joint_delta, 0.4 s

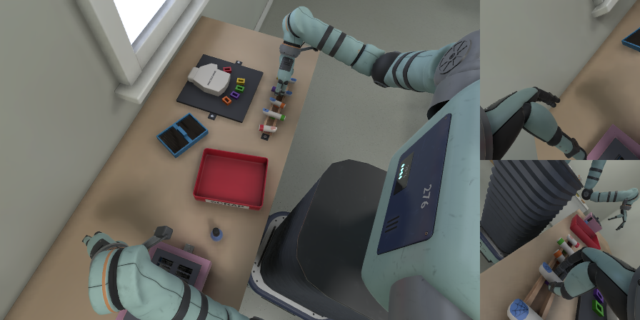R joints 13 42 4 85 123 -125 -49, 376 -378 830, 0 0 -100, -11 99 0, 11, tips 13 28 104, 17 52 105, 3 52 105. L joints 24 12 8 115 53 -123 46, 490 268 950, -1 0 -100, -100 0 1, 81, tips 13 10 103, 18 -89 104, 3 -90 105. Torso joints 292. Base. Camera 268 227 1513, 15 -40 -90, -90 -44 5

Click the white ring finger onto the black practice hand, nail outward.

R501505498505506500506489t502517494i500488496m500493498 B500500500
